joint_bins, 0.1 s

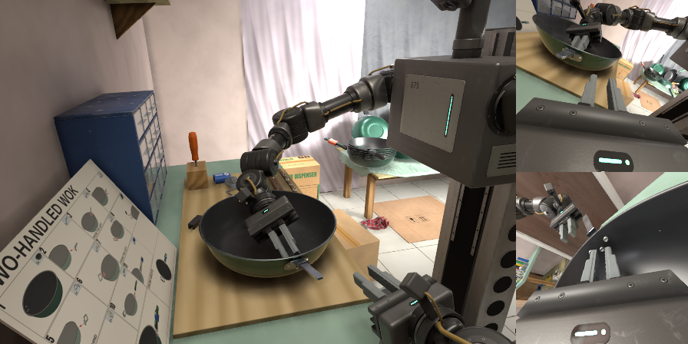R joints 74 1 -94 61 -21 34 -89, 556 203 80, -19 93 -32, 88 2 -48, 13. L joints 68 78 -104 101 6 54 -108, 452 327 100, 18 -98 -12, -96 -20 19, 20. Torso joints 596. Base. Camera 694 734 475, -14 -92 -36, -98 17 -5

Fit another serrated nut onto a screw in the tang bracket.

131 129 120 130 138 128 104 29 136 131 131 138 112 119 139 46 128 128 128 128
